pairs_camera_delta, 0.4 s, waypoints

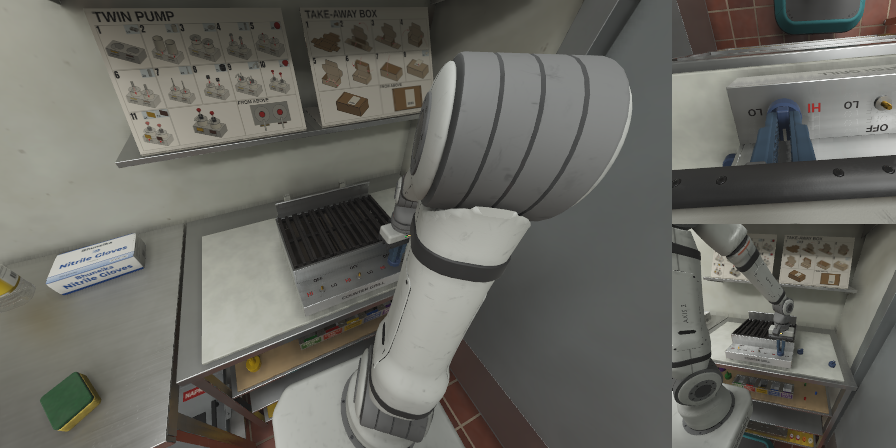R 172 92 679, 0 73 68, -92 26 -28, 11. Base. Camera 1542, 0 -73 -68

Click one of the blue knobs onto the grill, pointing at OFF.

position x=+0 y=+12 z=+12 rotation rx=+0.1 ry=+0.0 rz=+0.0 grip=-11 | base forward=+0 left=+0 turn_left=+0.0
